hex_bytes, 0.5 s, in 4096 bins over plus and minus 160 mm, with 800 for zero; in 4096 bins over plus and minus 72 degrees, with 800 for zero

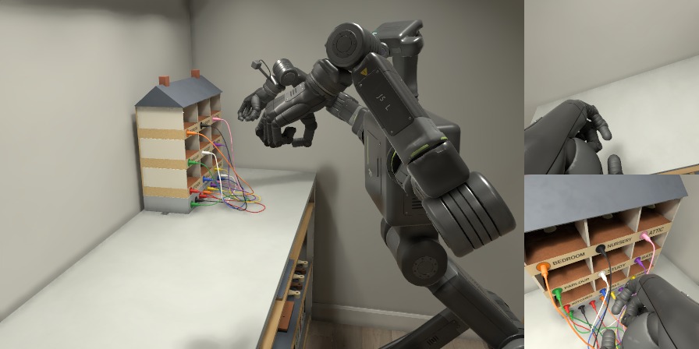R -65 285 1526, -38 84 -38, -53 14 84, 11, tips 17 29 106, 18 66 108, 6 44 74, -10 41 65, -22 39 59. L 43 201 805, 0 96 29, 100 0 -2, 10, tips 17 -29 106, 18 -65 108, 6 -43 74, -10 -40 66, -21 -39 59. Base. Camera 602, 0 30 95, 100 1 0

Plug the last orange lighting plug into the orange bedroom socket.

26AA6F56B8377DF662E318008008008008008008008008008007F380880080080080B80B7FD8037FE801E3F800800800800800800800800800800800800800800800800800800
